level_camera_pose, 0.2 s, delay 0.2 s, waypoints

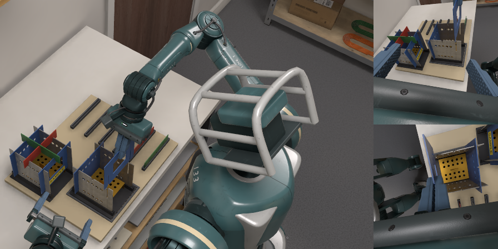R -27 1161 821, -17 95 -28, -86 0 52, 2. L -139 1145 630, 15 38 91, 86 41 -31, 110. Base. Camera 1416, 10 78 62, 99 -13 0
R493790455483595472414500552002 L465786407515538591586541469110 B500500500

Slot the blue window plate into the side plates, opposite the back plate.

R493793455483595472414500552000
